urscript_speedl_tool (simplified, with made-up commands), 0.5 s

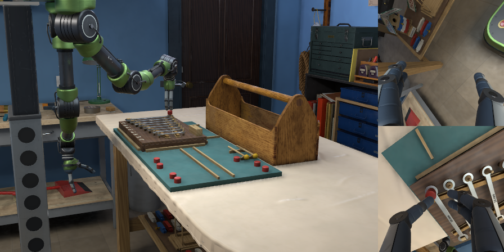R -101 448 2285, 0 100 -5, -5 -5 -100, 26, tips 0 -22 146, 12 20 146, -12 21 146. L -573 864 2321, 49 84 22, -52 49 -70, 126, tips 0 75 145, 12 -74 147, -12 -74 147. Base. Camera 1528, 0 23 97, 100 0 0

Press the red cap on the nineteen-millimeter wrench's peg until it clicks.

right: speedl(in_tool([-0.001, -0.001, 0.049, 0.00, 0.00, 0.00]), a=5)
right: rq_move(203)
right: set_thumb([0.000, 0.000, 0.000])
right: set_index([0.000, 0.000, 0.000])
right: set_middle([0.000, 0.000, 0.000])
left: speedl(in_tool([0.000, 0.000, -0.001, 0.00, 0.00, 0.00]), a=5)
left: rq_move(0)
left: set_thumb([0.000, 0.000, 0.000])
left: set_index([0.000, 0.000, 0.000])
left: set_middle([0.000, 0.000, 0.000])
set_base([0.000, 0.000, 0.000])
